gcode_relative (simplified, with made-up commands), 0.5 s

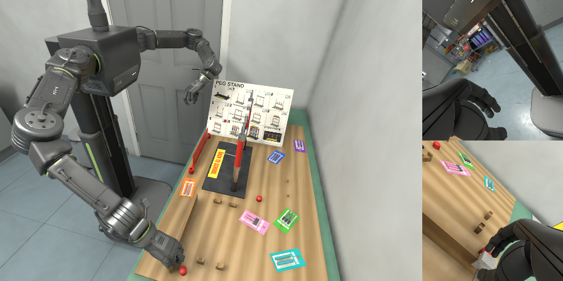R 531 -550 67, 3 0 -100, 100 -2 3, 25, tips 13 21 104, 20 58 105, 6 58 105, -8 34 56, -18 33 50. L 381 112 212, -6 -6 -100, 73 68 -9, 21, tips 12 -23 105, 20 -57 106, 5 -57 105, -8 -34 55, -18 -33 50. Base. Camera 688 -805 706, -16 78 -60, 97 24 4

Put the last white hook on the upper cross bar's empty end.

T1 G91 G1 X0.0 Y0.0 Z0.0 A0.0 B0.0 C0.0 S14.3
T1 M100 (thumb) -0.1 5.1 0.0
T1 M100 (index) 0.0 -4.0 0.0
T1 M100 (middle) 0.0 -7.0 0.0
T2 G91 G1 X0.0 Y0.0 Z0.0 A0.0 B0.0 C0.0 S21.2
